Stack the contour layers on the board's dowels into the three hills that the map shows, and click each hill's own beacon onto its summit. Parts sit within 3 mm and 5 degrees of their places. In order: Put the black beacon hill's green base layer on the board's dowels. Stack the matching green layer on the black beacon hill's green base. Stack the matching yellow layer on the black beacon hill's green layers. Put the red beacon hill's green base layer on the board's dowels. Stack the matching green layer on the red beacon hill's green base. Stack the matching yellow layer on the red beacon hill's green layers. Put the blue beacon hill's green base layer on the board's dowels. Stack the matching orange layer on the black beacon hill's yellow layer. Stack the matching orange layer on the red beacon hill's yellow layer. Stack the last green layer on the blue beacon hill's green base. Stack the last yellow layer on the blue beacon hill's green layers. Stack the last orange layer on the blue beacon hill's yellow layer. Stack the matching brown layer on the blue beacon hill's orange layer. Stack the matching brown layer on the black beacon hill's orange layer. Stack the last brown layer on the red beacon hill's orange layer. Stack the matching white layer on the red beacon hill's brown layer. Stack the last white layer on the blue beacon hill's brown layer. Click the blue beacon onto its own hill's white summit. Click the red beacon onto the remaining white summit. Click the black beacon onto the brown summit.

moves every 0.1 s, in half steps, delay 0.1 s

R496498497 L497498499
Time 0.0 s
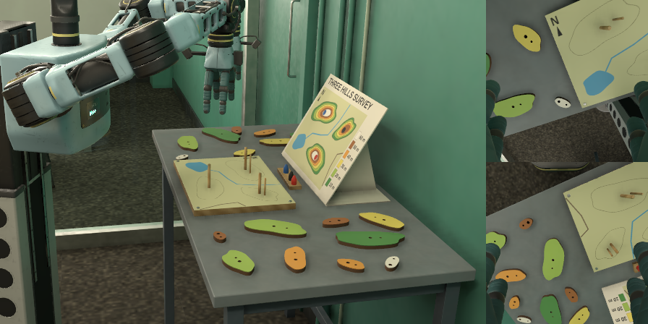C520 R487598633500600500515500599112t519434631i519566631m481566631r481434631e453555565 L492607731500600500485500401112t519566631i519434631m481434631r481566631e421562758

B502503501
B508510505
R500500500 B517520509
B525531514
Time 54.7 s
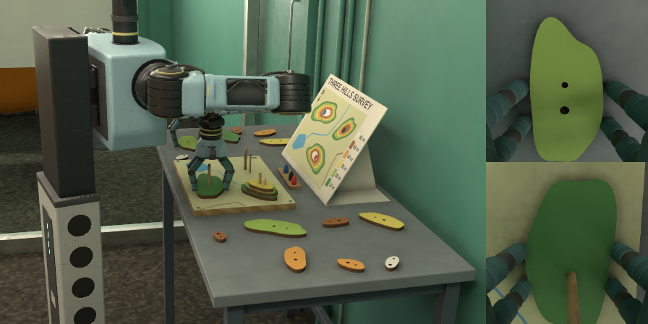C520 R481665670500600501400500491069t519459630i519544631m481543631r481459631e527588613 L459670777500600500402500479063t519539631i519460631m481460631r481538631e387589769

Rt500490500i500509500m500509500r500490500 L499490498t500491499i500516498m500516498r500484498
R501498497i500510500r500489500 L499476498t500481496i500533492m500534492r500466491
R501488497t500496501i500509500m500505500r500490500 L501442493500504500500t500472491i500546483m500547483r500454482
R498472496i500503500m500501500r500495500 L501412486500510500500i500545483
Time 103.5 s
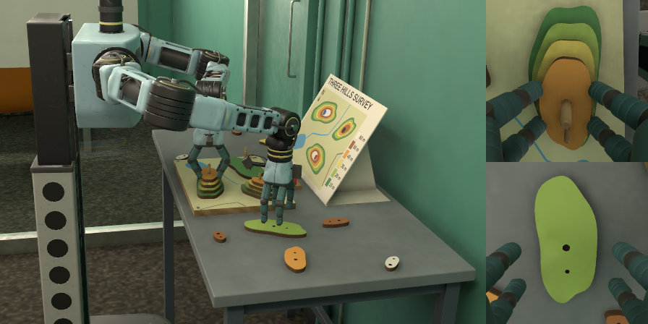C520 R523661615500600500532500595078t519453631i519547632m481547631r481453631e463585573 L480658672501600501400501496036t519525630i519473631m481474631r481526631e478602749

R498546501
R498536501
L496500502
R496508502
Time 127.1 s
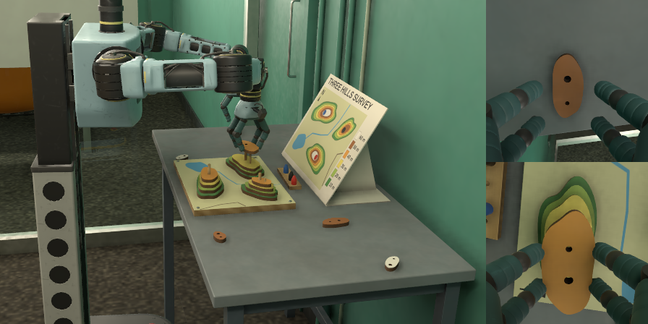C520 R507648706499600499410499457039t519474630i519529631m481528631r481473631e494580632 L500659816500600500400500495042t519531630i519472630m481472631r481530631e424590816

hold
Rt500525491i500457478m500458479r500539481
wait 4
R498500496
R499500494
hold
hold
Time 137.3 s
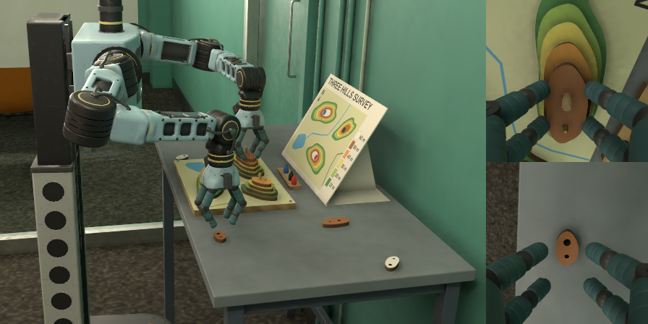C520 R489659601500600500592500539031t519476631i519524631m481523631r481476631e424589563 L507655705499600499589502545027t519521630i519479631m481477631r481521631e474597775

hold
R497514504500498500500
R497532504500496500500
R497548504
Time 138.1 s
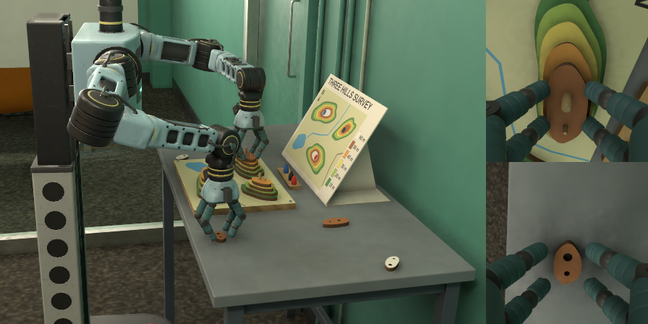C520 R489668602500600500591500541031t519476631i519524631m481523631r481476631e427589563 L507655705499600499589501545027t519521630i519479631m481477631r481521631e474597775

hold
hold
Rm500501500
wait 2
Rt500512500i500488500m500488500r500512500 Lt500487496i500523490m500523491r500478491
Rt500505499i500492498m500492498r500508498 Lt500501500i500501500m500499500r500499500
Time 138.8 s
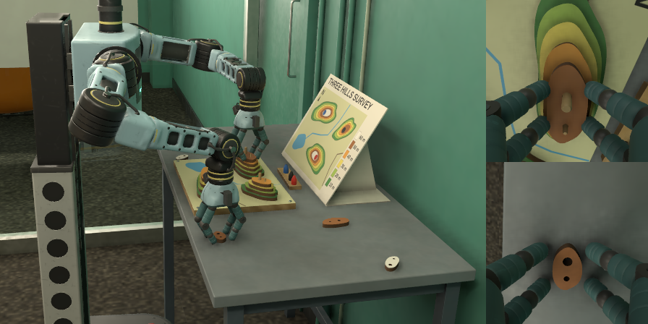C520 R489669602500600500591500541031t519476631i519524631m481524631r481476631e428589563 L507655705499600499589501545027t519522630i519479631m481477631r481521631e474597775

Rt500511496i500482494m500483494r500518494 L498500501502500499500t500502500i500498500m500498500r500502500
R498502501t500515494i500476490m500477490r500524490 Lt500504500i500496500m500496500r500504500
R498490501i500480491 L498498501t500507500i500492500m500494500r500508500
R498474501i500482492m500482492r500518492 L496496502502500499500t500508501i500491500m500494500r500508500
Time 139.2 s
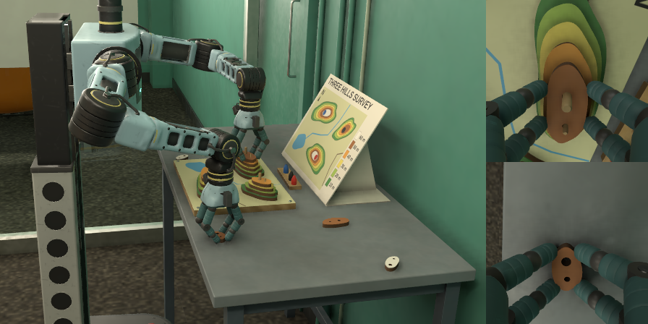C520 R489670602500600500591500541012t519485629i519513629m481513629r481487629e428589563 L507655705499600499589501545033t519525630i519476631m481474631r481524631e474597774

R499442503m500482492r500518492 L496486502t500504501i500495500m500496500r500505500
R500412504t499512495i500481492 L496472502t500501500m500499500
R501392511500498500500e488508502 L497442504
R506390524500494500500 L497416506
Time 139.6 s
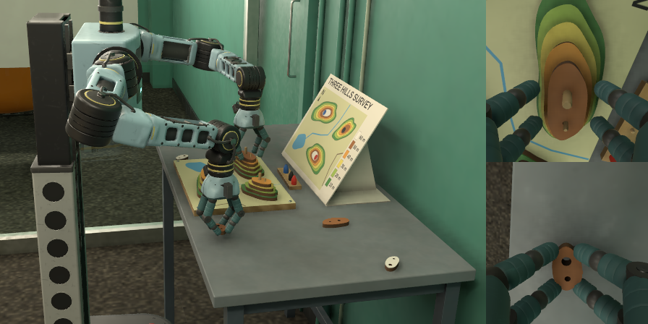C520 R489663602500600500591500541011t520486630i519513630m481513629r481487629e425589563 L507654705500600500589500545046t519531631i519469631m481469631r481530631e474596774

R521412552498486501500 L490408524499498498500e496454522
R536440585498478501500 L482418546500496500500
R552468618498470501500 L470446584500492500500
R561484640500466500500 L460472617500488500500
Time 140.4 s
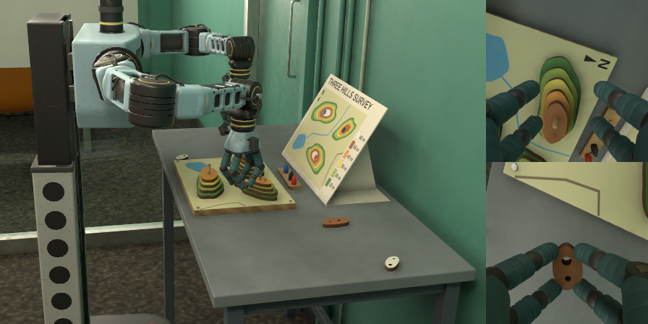C520 R503646630499600499578501563011t519486630i519513630m481513629r481488629e457581570 L499637728501600500585499552046t519531631i519469631m481469631r481530631e462589795

R560506641502464499500e619480611 L439502657501484502500e358488590
R553506624502468499500e594490604 L440500659501484502500
R536504592504478498500 L440500659501484502500
R522502558503486496500 L439500657501484502500
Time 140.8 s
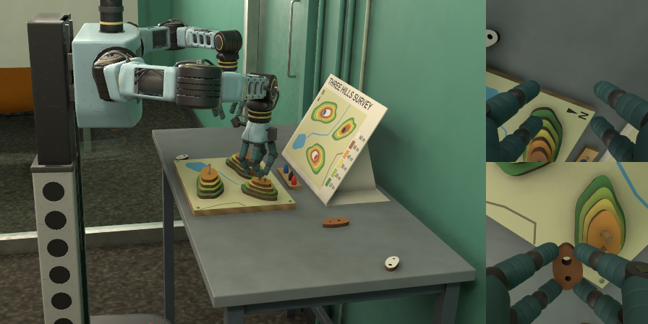C520 R513648653499600499564502577011t519486630i519513630m481513629r481488629e478577588 L491637754501600499580500559046t519531631i519469631m481469631r481530631e440587811

R511500528 L438500656502484504500
L439500653504484503500
R501500502 L445500643503484501500
Ri500480490r500516493 L452500626503486501500
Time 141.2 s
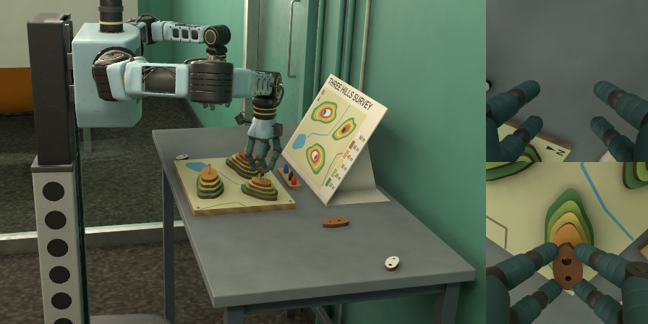C520 R516648661500600500559501581011t519486630i519513630m481513629r481488629e483577594 L481637779500600499575500566046t519531631i519469631m481469631r481530631e415585817

L463500592
L475500559503494501500
L488498529
L495498512
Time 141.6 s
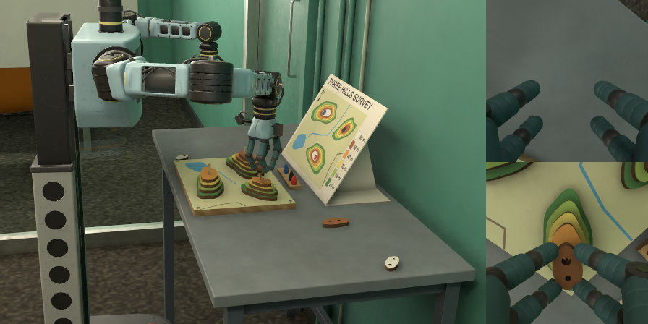C520 R516648661500600500559500581011t519486630i519513630m481513629r481488629e483577594 L475637796500600499571500571046t519531631i519469631m481469631r481530631e401582816

hold
hold
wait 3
R498500496 L498498496
R499500494 L497498495
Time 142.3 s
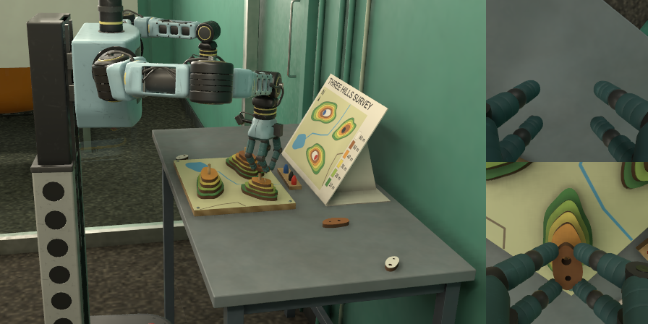C520 R516648661500600500559500581011t519486630i519513630m481513629r481488629e483577594 L475637798500600500570500571046t519531631i519469631m481469631r481530631e400582816

hold
hold
hold
hold
R499500498500506500500
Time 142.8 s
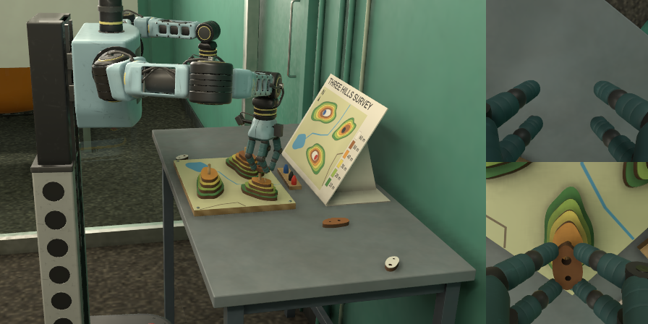C520 R516648661500600500559500581011t519486630i519513630m481513629r481488629e482577594 L474637797500600500570500571046t519531631i519469631m481469631r481530631e400582816

R499502498503514501500
R499502498503520501500
R499504498503522501500
R499506498502516499500
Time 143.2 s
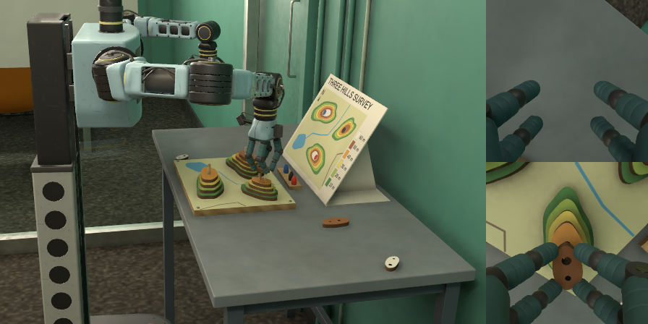C520 R516648661500600501565500576011t519486630i519513630m481513629r481488629e482578593 L474637797500600500570500571046t519531631i519469631m481469631r481530631e400582816

R499508498
R499510498
R498510496
R498510496
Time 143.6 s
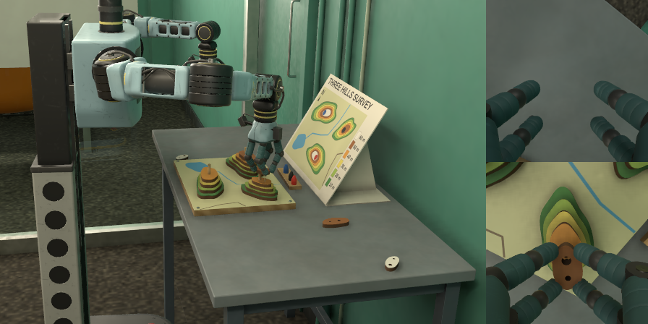C520 R516650661500600501569499573011t519486630i519513630m481513629r481488629e482578593 L474637797500600500570500571046t519531631i519469631m481469631r481530631e400582816

R499510498
hold
hold
R497500499
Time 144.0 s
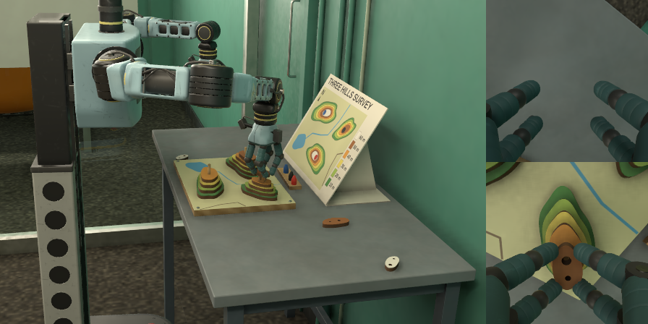C520 R517651661500600501569499573011t519486630i519513630m481513629r481488629e482579593 L474637797500600500570500571046t519531631i519469631m481469631r481530631e400582816

hold
hold
hold
R499508498
R499516498
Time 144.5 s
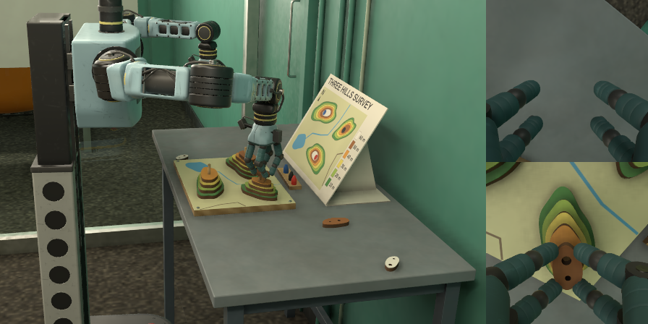C520 R516651661500600501569499573011t519486630i519513630m481513629r481488629e482579593 L474637797500600500570500571046t519531631i519469631m481469631r481530631e400582816

R498522496i501480490m501483492r501516493
R498520496i501480490m501483492r501516493
R496514497i501480490m501483492r501516493
Ri501480490m501483493r501516493
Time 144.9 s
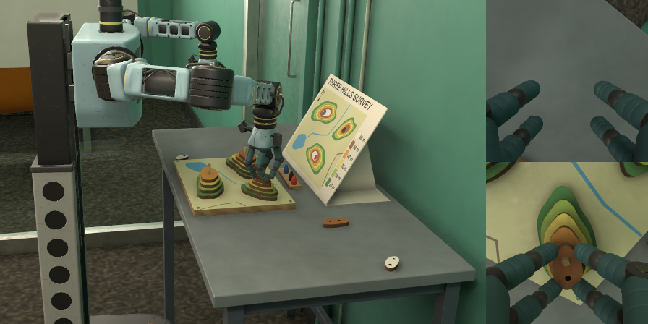C520 R516654661500600501569499573012t519485630i519513630m481512629r481488630e483580593 L474637797500600500570500571046t519531631i519469631m481469631r481530631e400582816

R497502499i501480490m501483493r501516493
Ri501480490m501483492r501516493
Ri501480490m501483492r501516493
Ri501480490m501483492r501516493
Rt499506498i501489496m501491497r501508497
Rt500500501i500501500m500499500r500499500
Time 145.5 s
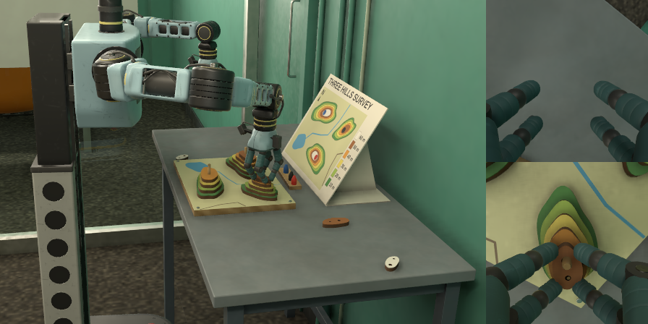C520 R516655661500600501569499573012t519485630i519513630m481512630r481488630e483581594 L474637797500600500570500571046t519531631i519469631m481469631r481530631e400582816

R499498498498500501500t500498500i500502500m500502500r500498500
Rt500496500i500504500m500504500r500496500
R497494499t500494500i500506500m500507500r500493500
R497486499t499494500i500507500m500508500r500492500
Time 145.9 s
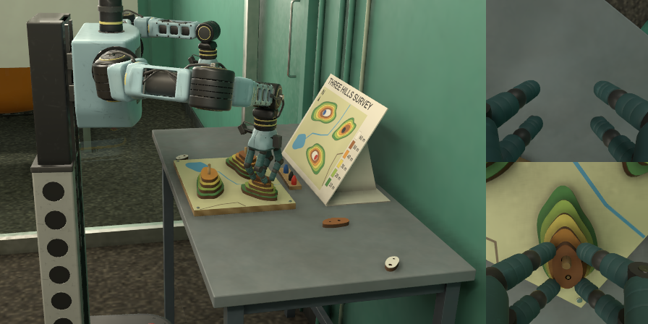C520 R516655661500600501569500573018t519482630i519516630m481515630r481485630e483581594 L474637797500600500570500571046t519531631i519469631m481469631r481530631e400582816

R497468499t499497501i500505501m500506501r500494501 L499498498
R499446498
R499436498e495470498
R499444498
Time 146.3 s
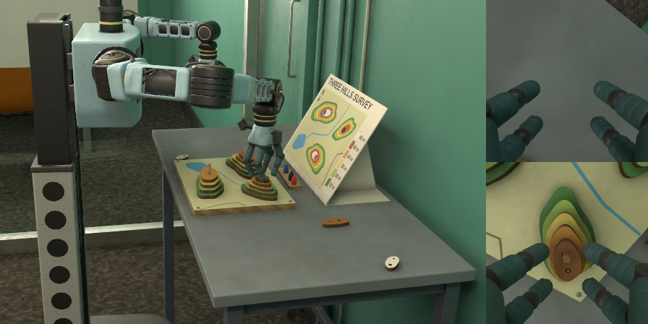C520 R516651661500600500569500573029t518477631i519523631m481522631r481478631e483579594 L475637797500600500570500571046t519531631i519469631m481469631r481530631e400582816

R499462498
hold
hold
hold
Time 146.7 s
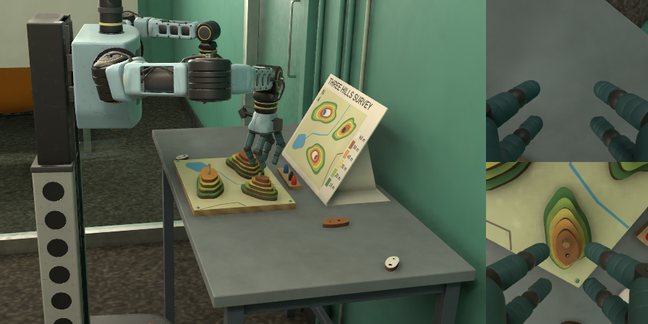C520 R516644661500600500569500573029t518478631i519523631m481523631r481478631e482576593 L475637797500600500570500571046t519531631i519469631m481469631r481530631e400583816

hold
B500497503
B499488511
B499474523
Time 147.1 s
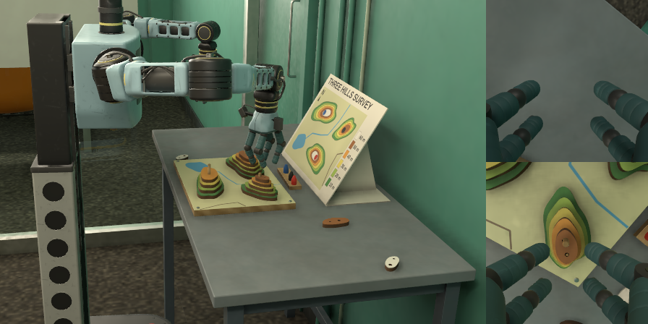C520 R517643661500600500568500573029t518478631i519523631m481523631r481478631e482575593 L474637797500600500570500572046t519531631i519469631m481469631r481530631e400583816

B499461535
B499450544
B498441551
B499436556
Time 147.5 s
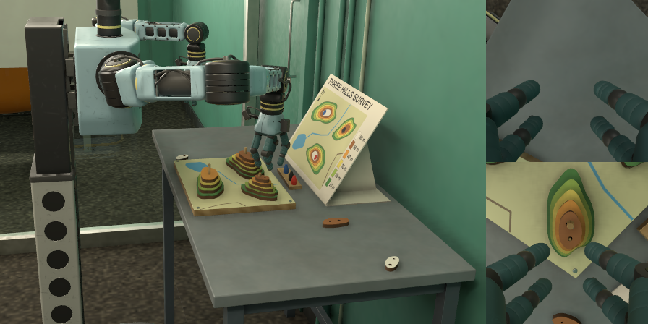C520 R521643656500600500560500580029t518478631i519523631m481523631r481478631e492576586 L464637787500600500562500579046t519531631i519469631m481469631r481530631e390583801

B499435558
B499437556
B499442552
B499450545
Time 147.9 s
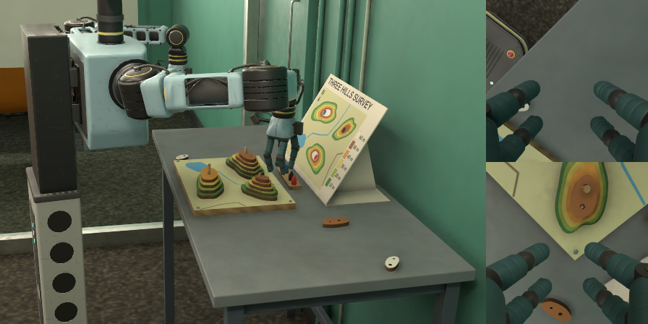C520 R528643649499600500546500589029t518478631i519523631m481523631r481478631e511576576 L450637769500600500548500588046t519531631i519469631m481469631r481530631e375583771

B499461535
B499473524
B500487512
hold
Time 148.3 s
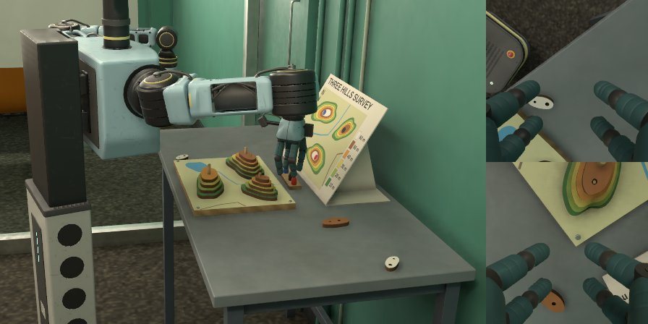C520 R533644646499600501538500593029t518478631i519523631m481523631r481478631e524576571 L444636758500600501540499592046t519531631i519469631m481469631r481530631e368583750

hold
hold
hold
L501498493500500500500
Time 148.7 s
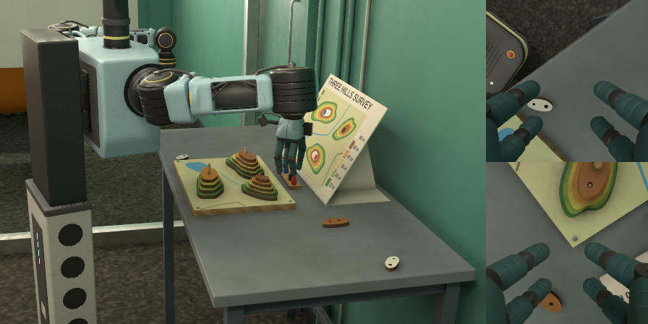C520 R532643647500600500538500593029t518478631i519523631m481523631r481478631e525575571 L444637759500600500539500592046t519531631i519469631m481469631r481530631e368583749

L500498496
hold
hold
R503502494500496500500t500491500i500508500m500508500r500492500
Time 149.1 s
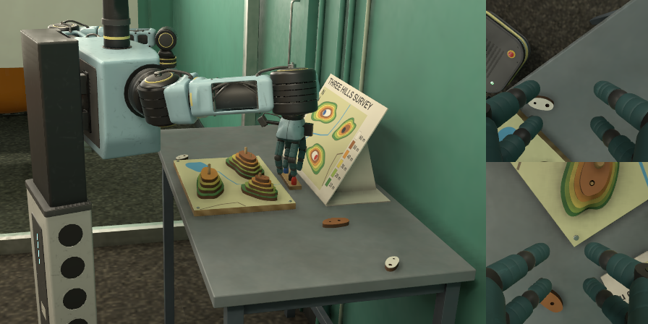C520 R532643647499600500538500593029t518478631i519523631m481523631r481478631e525575571 L444637759500600500539500592046t519531631i519469631m481469631r481530631e368583749

R511506487500490500500
R531516472500478500500t500493500r500493500
R552526458499462498500
R575536441501446497500
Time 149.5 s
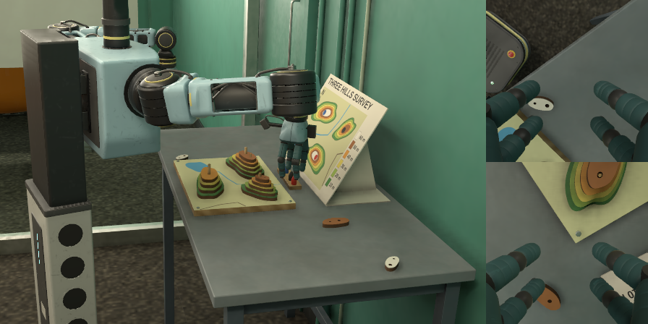C520 R535645644499600500531500595045t518469631i519530631m481530631r481470631e524576570 L444637759500600500539500592046t519531631i519469631m481469631r481530631e368583749

R589542429502436499500
R595546424500430500500
R595546424499430498500e492520472
R585544434499438498500e495518482
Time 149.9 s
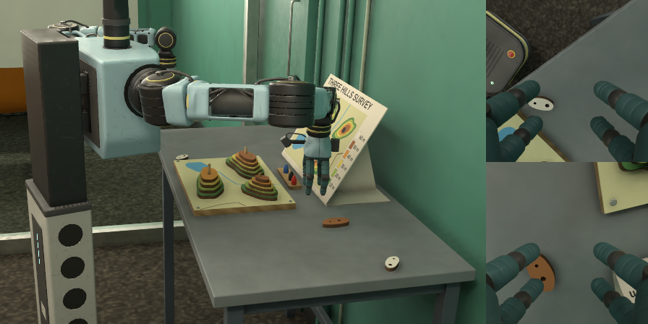C520 R549652634499600500496500600045t518469631i519531631m481531631r481470631e523580564 L444637759500600500539500592046t519531631i519469631m481469631r481530631e368583749

R568540445499450498500e498512492 Le503500501
R542530464499468498500
R523520479499482498500
hold
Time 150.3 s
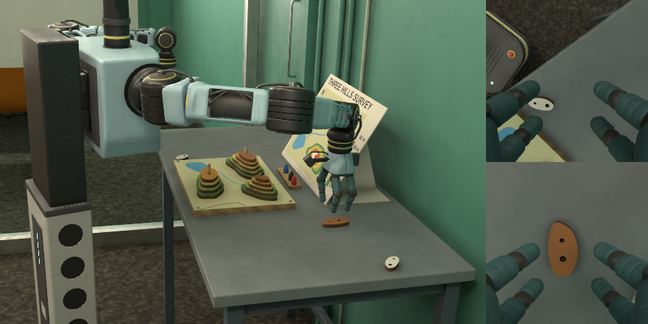C520 R560658625499600500470500595046t518469631i519531631m481531631r481470631e523583562 L444637759500600500539500592046t519531631i519469631m481469631r481530631e368582749

hold
hold
hold
R499516498r500499500
R499532498
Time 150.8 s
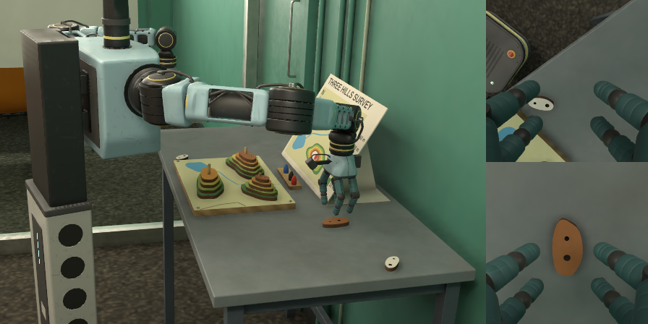C520 R561659625500600500468500595046t518469631i519531631m481531631r481470631e523583562 L444637759500600500539500592046t519531631i519469631m481469631r481530631e368583749

R499548498
R499552498502500499500
R497548499
R497536499
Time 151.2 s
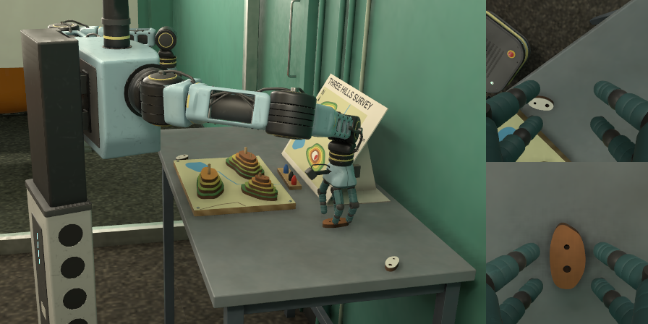C520 R561666625500600500468500595046t518469631i519531631m481531631r481469631e523586563 L444637759500600500539500592046t519531631i519469631m481469631r481530631e368583749

R499522498
hold
hold
hold
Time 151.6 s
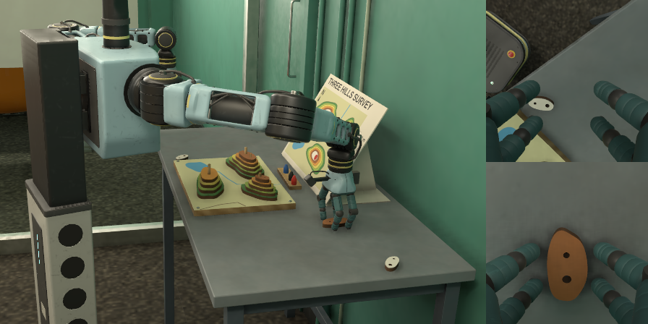C520 R561670625500600500468500595045t518469631i519531631m481531631r481469631e523587564 L444637759500600500539500592046t519531631i519469631m481469631r481530631e368583749

hold
R499504498t500512500i500488500m500488500r500512500
hold
Rt500512500i500488500m500488500r500512500
Rt500509500i500491500m500492500r500509500
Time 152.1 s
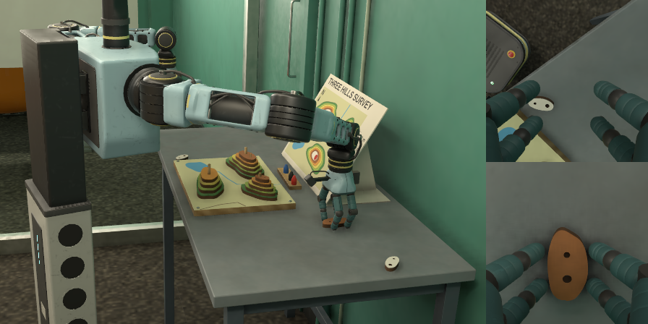C520 R561669625500600500468500595032t518476631i519524631m481524631r481476631e523587564 L444637759500600500539500592046t519531631i519469631m481469631r481530631e368583749

Rt500510496i500484494m500483494r500516494
Rt500520491i500469484m500468484r500531485
Rt500527485i500458474m500458474r500540475
Rt500526487i500460476m500459475r500539476
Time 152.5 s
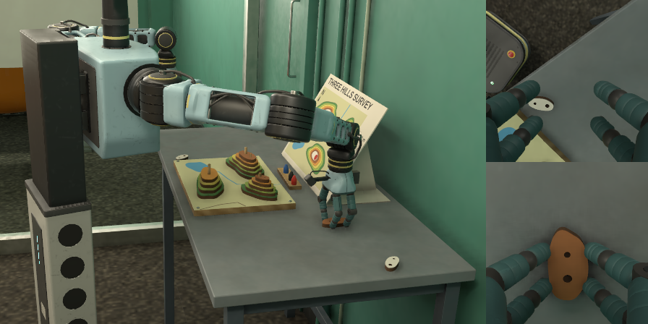C520 R561669625500600501468499595026t519479631i519522631m481522631r481479631e523588564 L444637759500600500539500592046t519531631i519469631m481469631r481530631e368583749

hold
Rm500460476r500538477
R498498496
R498488496
R497462499
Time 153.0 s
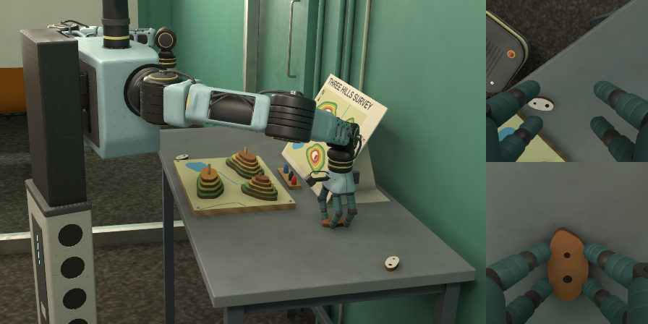C520 R561669625500600501468499595025t519480630i519521631m481521631r481480631e523588564 L444637759500600500539500592046t519531631i519469631m481469631r481530631e368583749

R492426502500504500500
R476400511500514500500e494462485
R454384525500528500500e495454491
R430390540498544501500e496454497
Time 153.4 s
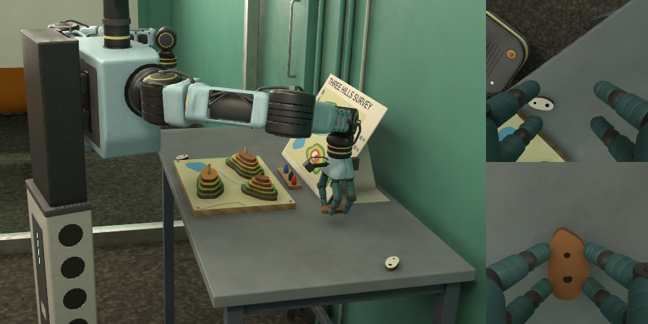C520 R559658626500600501472499596025t519480630i519521631m481521631r481480631e522584561 L444637759500600500539500592046t519531631i519469631m481469631r481530631e368583749

R409410554498558501500e500462509 L499500498
R394438561498568501500e505470522
R386466566499572503500e509476534
R383486565501574502500
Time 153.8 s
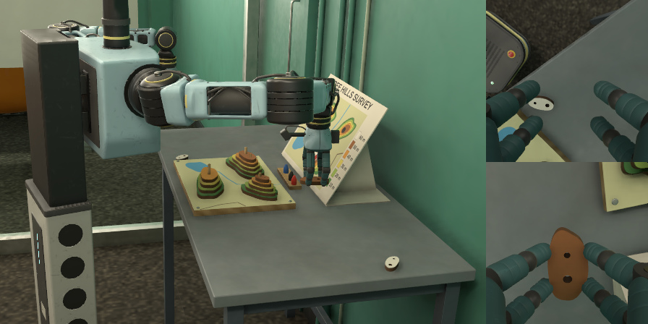C520 R545644635501600500503500600025t519480630i519521631m481521631r481480631e522578562 L444637759500600500539500592046t519531631i519469631m481469631r481530631e368583749

R381498566501574502500
R381502566501576502500
R381502566501576502500
R381504566501576502500
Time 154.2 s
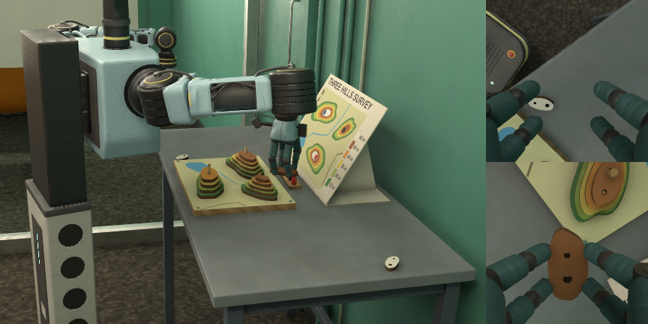C520 R527644646501600500543500590025t519480630i519521631m481521631r481480631e524575569 L444637759500600500539500592046t519531631i519469631m481469631r481530631e368583749

R379504567501574502500e509486588
R379504567501574502500
R381504566501574502500
R381504566503576501500t499524489m500460475
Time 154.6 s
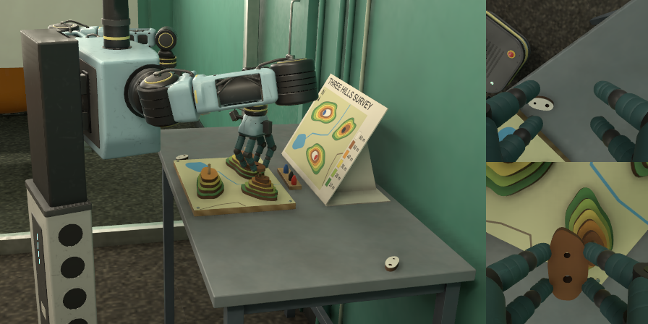C520 R508644657501600499576500565025t519480630i519521631m481521631r481480631e526573583 L444637759500600500539500592046t519531631i519469631m481469631r481530631e368583749

R381504566503576501500
R386504563503572501500
R394504557501566502500e474494600
R415502545501552502500
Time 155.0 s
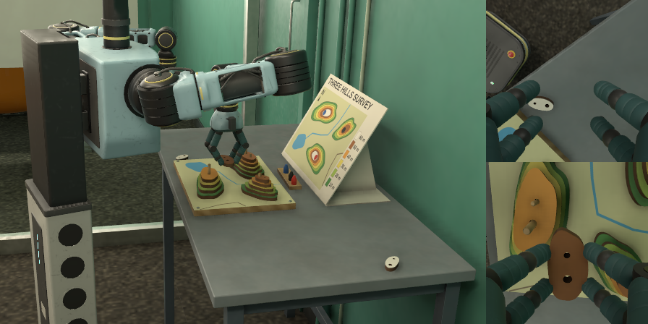C520 R490645668501600499596499529025t518480630i519521631m481521631r481480631e524572600 L444637759500600500539500592046t519531631i519469631m481469631r481530631e368583749

R441502529503536501500
R466500516503522501500
hold
hold
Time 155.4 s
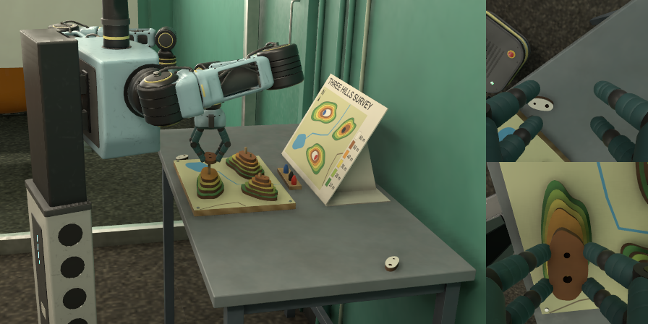C520 R480646673501600499600499509025t518480630i519521631m481521631r481480631e521572611 L444637759500600500539500592046t519531631i519469631m481469631r481530631e368583749

R498500496501500502500
hold
hold
R498502496499502498500
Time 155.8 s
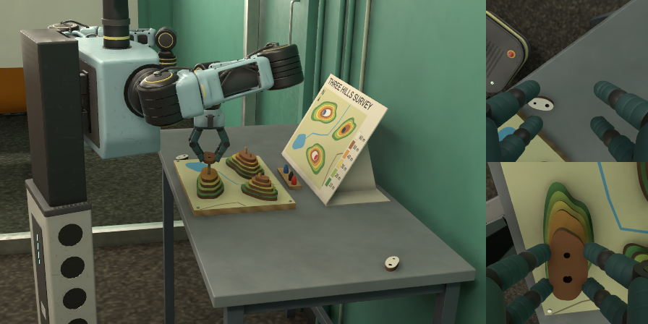C520 R480646673500600500600500508025t518480630i519521631m481521631r481480631e521572611 L444637759500600500539500592046t519531631i519469631m481469631r481530631e368583749

R498504496
R498506496496502497500
R499508498
R499510498
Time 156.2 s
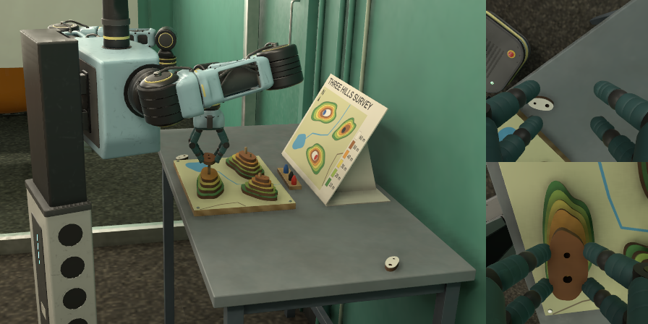C520 R480646673501600499600499507025t518480630i519521631m481521631r481480631e520572612 L444637759500600500539500592046t519531631i519469631m481469631r481530631e368583749

R499512498
R499510498
R500508496
R501506497
